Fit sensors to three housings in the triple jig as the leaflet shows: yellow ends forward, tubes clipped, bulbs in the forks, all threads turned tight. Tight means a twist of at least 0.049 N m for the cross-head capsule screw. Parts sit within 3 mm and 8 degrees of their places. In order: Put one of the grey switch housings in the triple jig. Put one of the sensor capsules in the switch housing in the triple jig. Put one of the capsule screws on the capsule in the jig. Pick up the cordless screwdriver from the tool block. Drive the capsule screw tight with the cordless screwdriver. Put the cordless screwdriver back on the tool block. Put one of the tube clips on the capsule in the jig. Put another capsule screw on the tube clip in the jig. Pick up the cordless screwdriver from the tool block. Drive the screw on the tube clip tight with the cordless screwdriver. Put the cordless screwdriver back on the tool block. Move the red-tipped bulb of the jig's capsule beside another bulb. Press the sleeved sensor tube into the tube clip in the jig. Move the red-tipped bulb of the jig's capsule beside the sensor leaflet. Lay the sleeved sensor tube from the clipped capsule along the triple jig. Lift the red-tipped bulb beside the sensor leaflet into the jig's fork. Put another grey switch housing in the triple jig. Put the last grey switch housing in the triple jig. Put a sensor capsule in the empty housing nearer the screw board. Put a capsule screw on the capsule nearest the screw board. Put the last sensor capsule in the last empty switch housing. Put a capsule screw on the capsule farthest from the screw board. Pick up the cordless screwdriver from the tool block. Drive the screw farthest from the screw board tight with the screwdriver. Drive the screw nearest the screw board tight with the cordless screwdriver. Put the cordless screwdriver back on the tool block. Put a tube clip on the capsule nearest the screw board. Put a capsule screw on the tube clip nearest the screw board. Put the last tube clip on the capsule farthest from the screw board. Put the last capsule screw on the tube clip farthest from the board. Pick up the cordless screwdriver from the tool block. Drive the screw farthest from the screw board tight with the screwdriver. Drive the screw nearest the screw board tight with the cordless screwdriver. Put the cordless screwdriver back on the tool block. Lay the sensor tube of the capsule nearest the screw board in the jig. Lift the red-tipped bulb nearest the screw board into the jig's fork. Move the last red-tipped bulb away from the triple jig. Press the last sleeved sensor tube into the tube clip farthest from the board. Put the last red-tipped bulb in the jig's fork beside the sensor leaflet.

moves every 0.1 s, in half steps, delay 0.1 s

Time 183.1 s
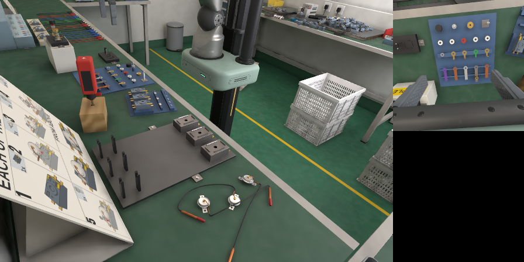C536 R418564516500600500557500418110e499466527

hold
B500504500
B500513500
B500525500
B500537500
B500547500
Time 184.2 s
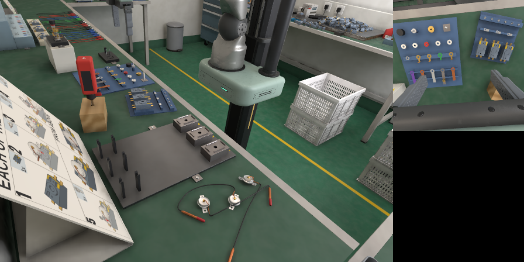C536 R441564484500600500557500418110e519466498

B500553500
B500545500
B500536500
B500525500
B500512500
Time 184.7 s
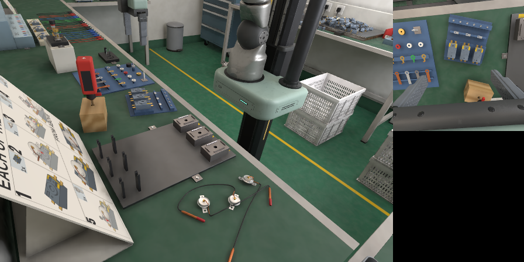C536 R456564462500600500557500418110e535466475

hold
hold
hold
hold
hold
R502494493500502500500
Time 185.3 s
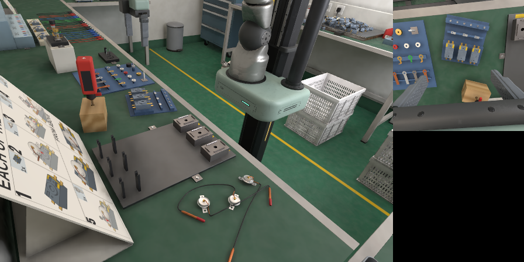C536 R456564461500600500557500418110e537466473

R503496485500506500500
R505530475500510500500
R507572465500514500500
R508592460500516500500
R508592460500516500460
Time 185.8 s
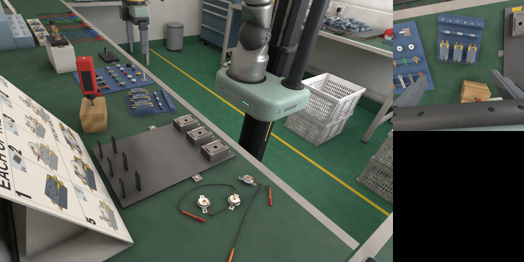C536 R458571456500600500551500414110e534467469

R506592461500516500460
R508592460500514500460
R508590462498514501465
R507586468498512501500
R505570481500508500500
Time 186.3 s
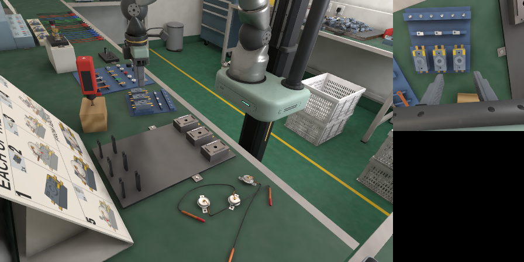C536 R460597445500600500537500407039e522474457

R502546493
R500522500
R500506500
hold
hold
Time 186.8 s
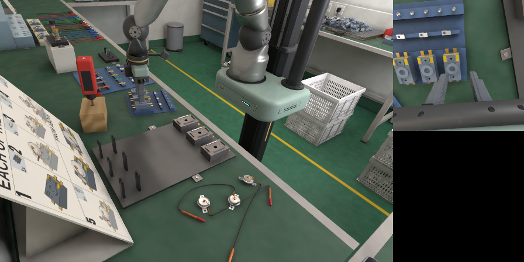C536 R460608442500600500534500406039e516479452

R502510509
R504522517500502500500
R504530517
R503530510
R501528504
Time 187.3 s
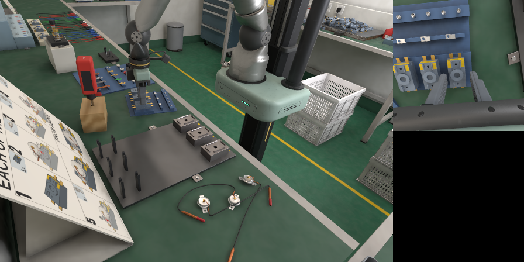C536 R461613445500600500533500406039e514481452

R500524503
R500514503
R500506500
hold
hold
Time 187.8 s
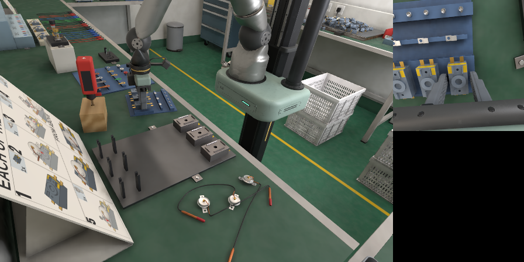C536 R461618446500600500533500406039e510483452

R500500500498500501481
hold
hold
hold
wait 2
R500484500
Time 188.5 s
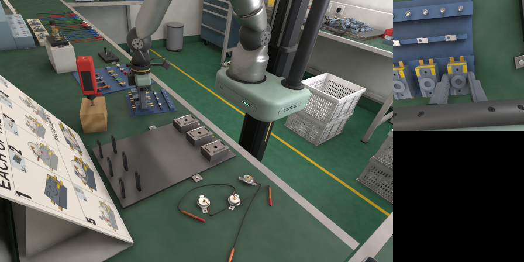C536 R461618446500600499533500406030e510483452

R500464500
R502440499
R508426494
R533432475502496499500
R561452454502490499500
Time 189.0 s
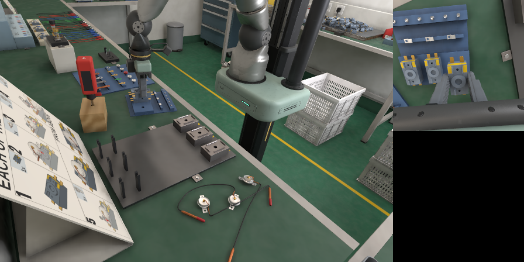C536 R463604444499600499533500406030e519477455

R576472441500488500500
R581486438500488500500
R584492435500486500500
R585492434500486500500
R584492435499486498500
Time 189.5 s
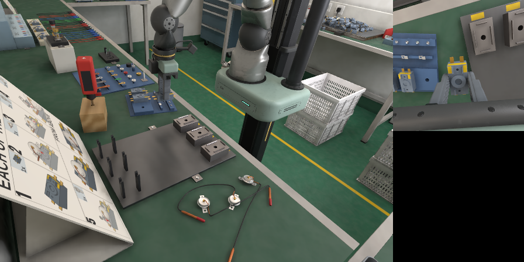C536 R485598428499600500545500411030e535470456

R584492435499486498500
R584492435500488500500e540494492
R581498438500488500500e535498486
R570524447499490498500e517508470
R553548461499492498500
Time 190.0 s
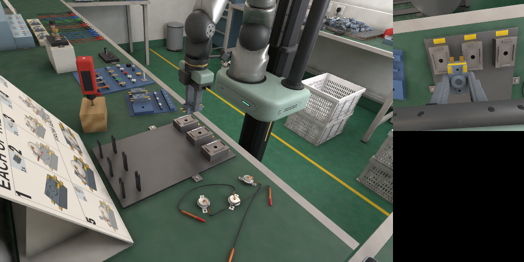C536 R508597410499600500555500417030e546468455

R529554476
R509546492500498500500
R500526500
hold
hold
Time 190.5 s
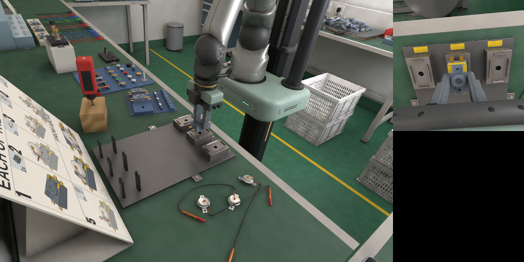C536 R513608406500600500558500418030e544473444

hold
R500500500
R499504498
R499512496
R499516496
R499516498
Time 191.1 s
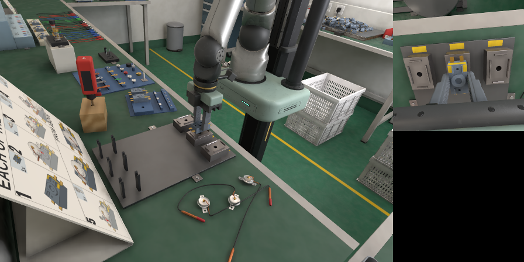C536 R513610406500600500558500418030e544473443

R500514500
R500514500500502500500
R500510500
hold
R500502500
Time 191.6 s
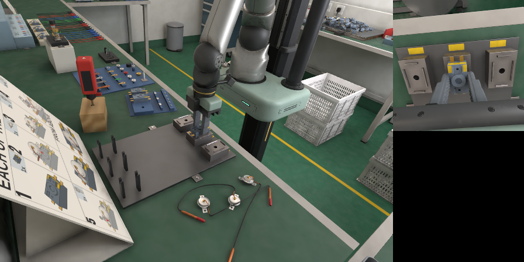C536 R513613406500600500557500418030e542475440

hold
hold
R500502500498500501512
hold
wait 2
R500492500
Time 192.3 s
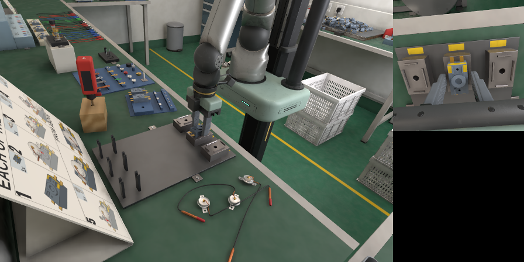C536 R513613406499600499557500418042e542475440

R500476500
R501464492500496500500
R500458479500488500500
R499466462502480499500
R501482445502472499500
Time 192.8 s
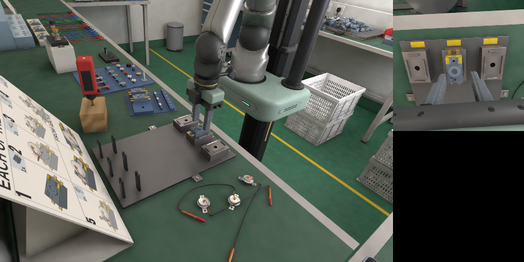C536 R513605403499600499562500422042e545472444

R502494433500466500500
R502498431500466500500
R503498432500466500500
R503498432500464500500
R500496432500464500500
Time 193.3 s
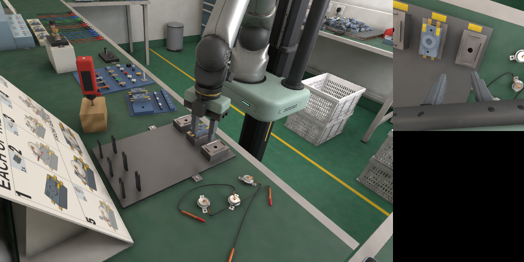C536 R514603384500600500584500445042e544476438

R500498432500466500500
R503498432498466501500
R502498433498464501500
R500498432500464500500
R500498432500466500500
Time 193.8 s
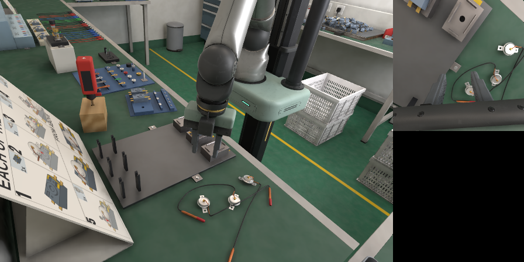C536 R514602365500600500597500477042e541483429

R503498432499466498500
R502502433500466500500
R501522439500470500500
R503550451500476500500
R498562470498484501500
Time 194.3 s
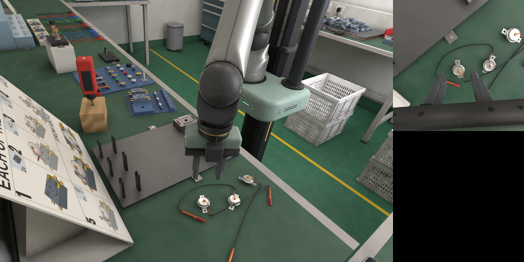C536 R515604349500600500600500506042e537493419

R500556487
R500536497
hold
hold
hold
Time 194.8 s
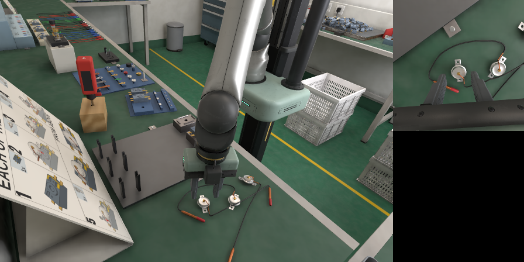C536 R515616345500600500599501513042e535500413

hold
R502516499502498499500
R500532497
R500536497500498500500e502520483
R500528500
R500520500
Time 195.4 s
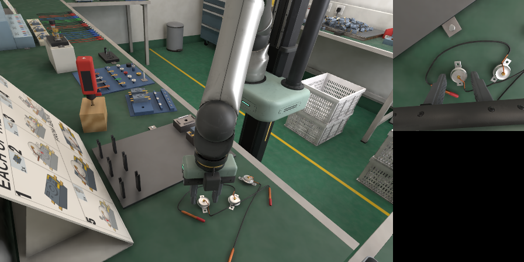C536 R515621344500600500599500514042e535504410

hold
R500502500
R500500500500500500478
hold
hold
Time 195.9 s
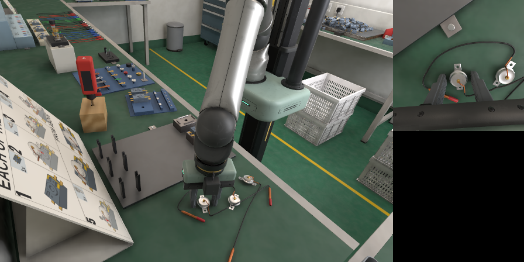C536 R515624344500600500599500514030e535505409

hold
hold
hold
R500482500
R500458500
R501430502
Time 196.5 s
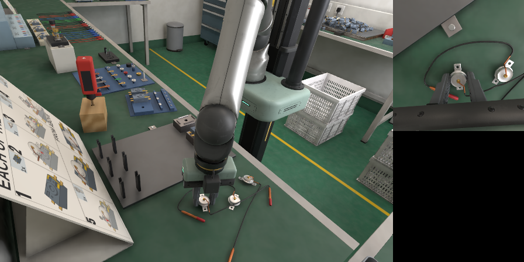C536 R515621344500600500599500514029e535504410

R500412500
R500398500
R500394500
R501392502
R501394504502502499500
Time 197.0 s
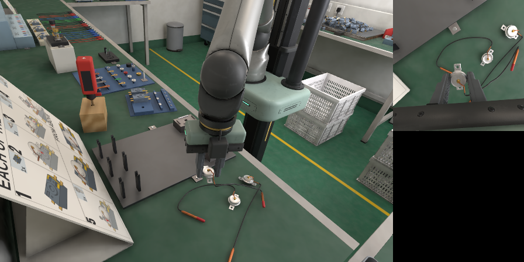C536 R515595345500600500599500514029e537492419

R500396516500508500500
R500404531500516500500
R500426550500526500500
R497452565500534500500
R497468571501536502500
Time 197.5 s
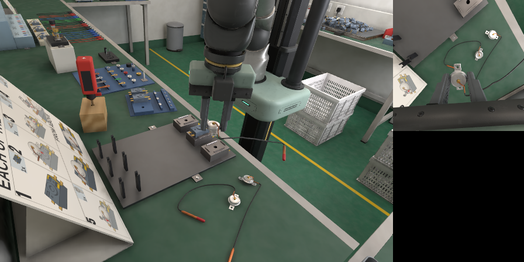C536 R515570353500600499600500499029e542480432

R498476569503536500500
R498482569502536499500
R498482569500536500500
R498482569501536502500
R499482571503536500500
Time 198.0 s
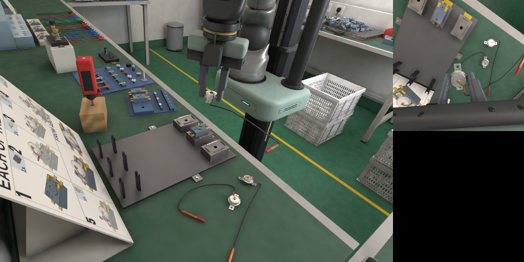C536 R514564373499600500593501464029e547470448

R498482572503536500500
R497482571501536502500
R498482569500536500500
R498484569502536499500
R500500568503536500500
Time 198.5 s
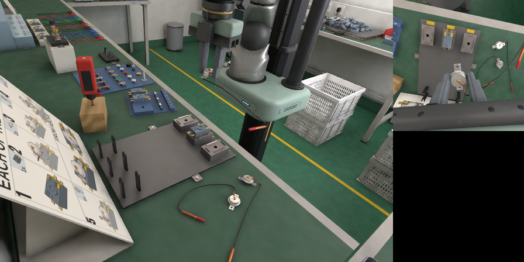C536 R513559393499600501575502434029e552465464

R500520562501532502500
R499546548500524500500
R499566530502516499500
R499576514
R499576506500502500500
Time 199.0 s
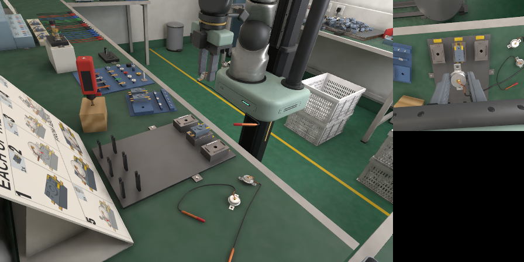C536 R513570406499600503558503418029e553463471

R500574500
R500574497
R500574500
R500574500498500501500
R500574500e484522446
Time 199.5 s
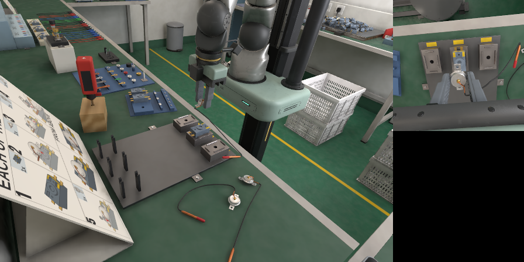C536 R513591406499600503557503418029e548467458

R500572500
R500560500
R500546500
R501526502
hold
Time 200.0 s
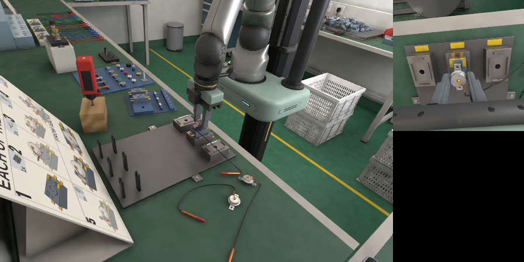C536 R513608406499600502557503418029e543473445

hold
hold
R499506498
R500510497500502500500
R500512497
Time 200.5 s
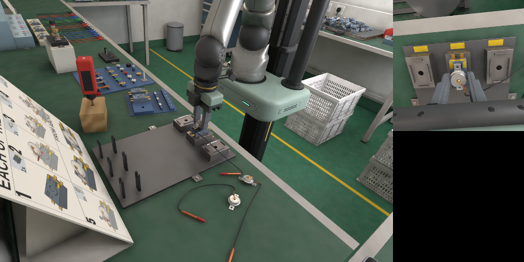C536 R513609406499600502557502418029e542473444

R500510500
hold
hold
hold
R500500500500500500513
hold
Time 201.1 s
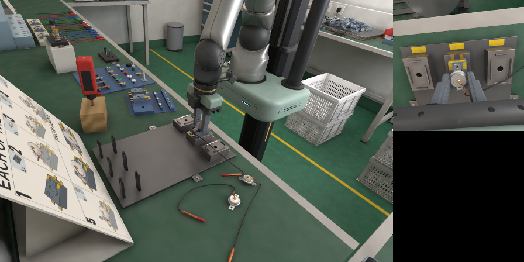C536 R513610406499600502557502418029e541474442

hold
hold
R500492500
R500478500
R495468509
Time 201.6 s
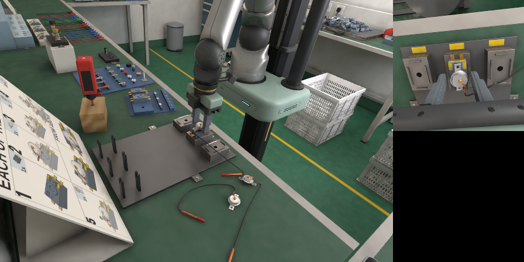C536 R513610406499600502557502418042e542474443

R486462527500504500500
R476468549500508500500
R464484569499512498500
R456498581499514498500
R454502585500514500500
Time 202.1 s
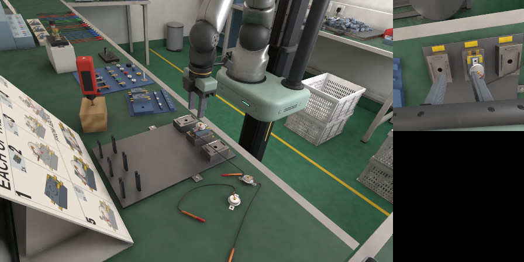C536 R509602413499600502553502415042e543469454

R457502586500514500474
R455500587500514500500
R456504584500514500500
R456512581500514500500
R462530570500512500500
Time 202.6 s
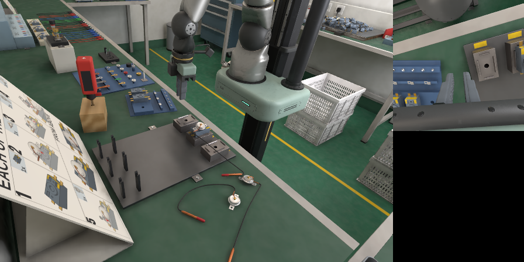C536 R495602439500600501540501408016e538468463

R474552550500508500500
R486560527500504500500
R493552511500502500500
R500532503
R500512500
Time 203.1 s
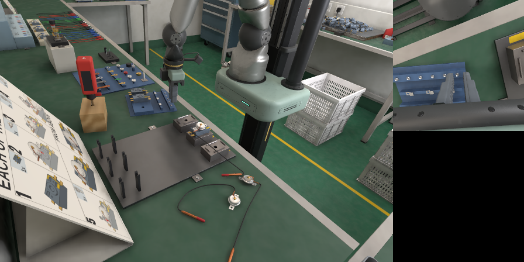C536 R488615451501600500533500406016e523473460

R500502500
hold
hold
hold
R501510502
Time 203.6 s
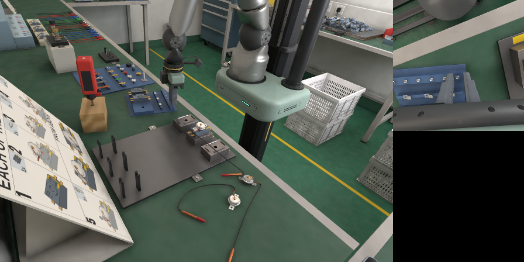C536 R488617451500600500533500406016e522474460

R501520504
R501518504
R501508502
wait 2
R500500500500500500494
hold
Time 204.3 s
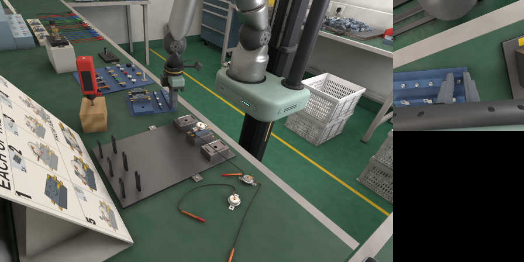C536 R489620452500600500533500406016e518476459

hold
R500500500500500500497
hold
R500500500500500500497
hold
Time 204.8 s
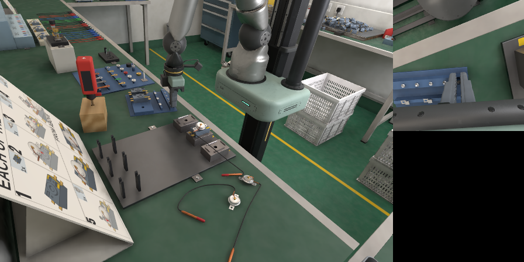C536 R489620452500600500533500406006e518476459

hold
hold
R500500500500500500504
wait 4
R500486500
R500468500
